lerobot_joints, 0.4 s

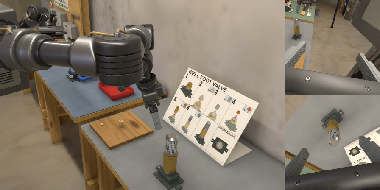R joints 118 74 -119 123 -82 -9 171, 421 -503 1077, 20 -14 -97, 57 82 0, 110. L joints 41 43 -25 125 -68 37 -116, 358 118 1190, -34 -92 -22, -94 34 4, 110. Torso joints 847. Camera -145 -1073 1601, 58 66 -48, 75 -66 2
{"right_j1.pos": 117.7, "right_j2.pos": 74.3, "right_j3.pos": -119.4, "right_j4.pos": 122.9, "right_j5.pos": -81.8, "right_j6.pos": -9.5, "right_j7.pos": 171.4, "right_grip.pos": 100, "left_j1.pos": 40.6, "left_j2.pos": 43.3, "left_j3.pos": -24.5, "left_j4.pos": 124.6, "left_j5.pos": -68.2, "left_j6.pos": 37.3, "left_j7.pos": -116.4, "left_grip.pos": 100, "t1.pos": 846.9}

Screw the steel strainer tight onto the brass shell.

{"done": true}
